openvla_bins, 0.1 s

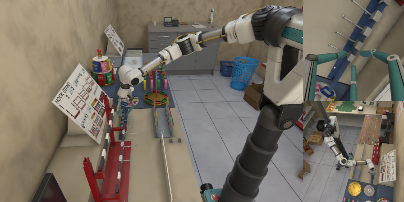R -189 86 1144, -17 83 53, -98 -11 -15, 39, tips 0 -26 200, 23 13 200, -23 13 200. Base. Camera 760, 0 -83 -55

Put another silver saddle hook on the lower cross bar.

128 129 128 128 129 128 54 128 130 128 126 127 128 130 127 128 128 128 128
